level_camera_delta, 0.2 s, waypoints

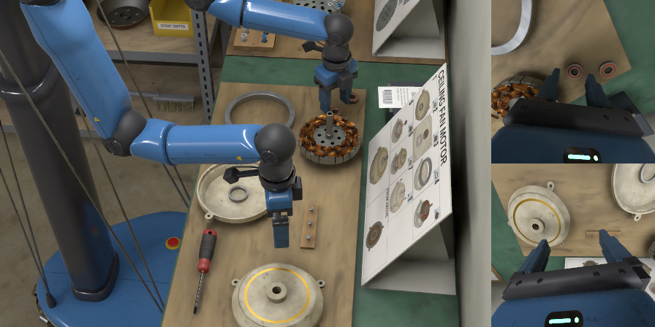R -6 1278 1027, 0 100 0, -5 0 100, 94. L 141 1382 1478, 0 100 0, 83 0 55, 49. Base. Camera 1436, -4 73 68, 100 6 0

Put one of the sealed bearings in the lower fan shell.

R500500500 L500509502 B500500500
